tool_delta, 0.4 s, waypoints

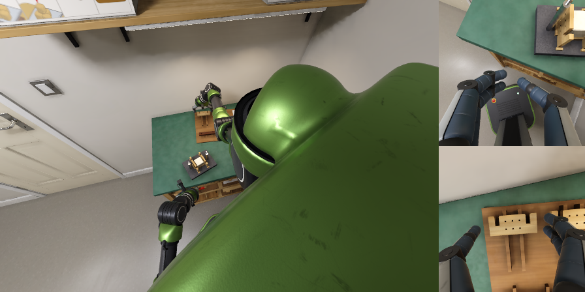R -120 771 801, -4 95 31, 99 0 14, 107, tips 0 -63 146, 12 61 147, -12 62 147. L -163 753 195, -28 89 36, 84 5 53, 18, tips 0 18 145, 12 -17 146, -12 -17 147. Base. Head -54 57. Camera 1681, 0 84 54, 100 0 0

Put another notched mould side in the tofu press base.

R492502526501500500500t500500500i500500500m500500500 L500500500500500500501t500500500i500500500m500500500 B500500500
